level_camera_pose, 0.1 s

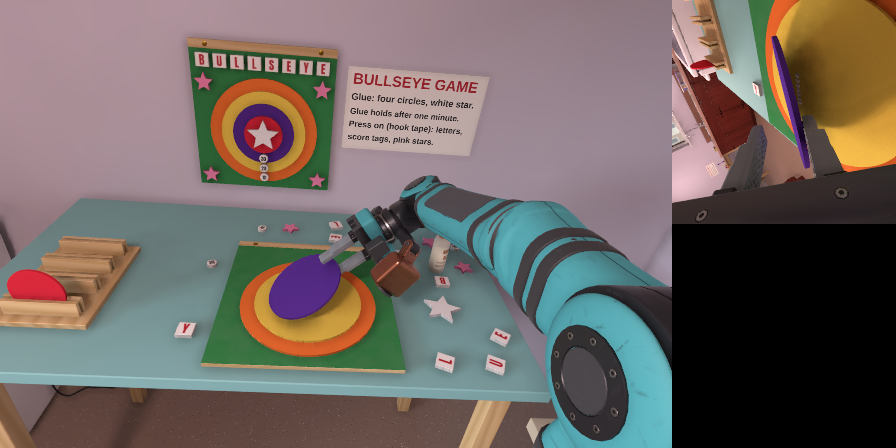R 29 488 652, -79 58 -22, 56 82 15, 36. Camera 600, 4 52 86, 100 -8 0
R507622413421558478556582515036

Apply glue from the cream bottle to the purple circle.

hold
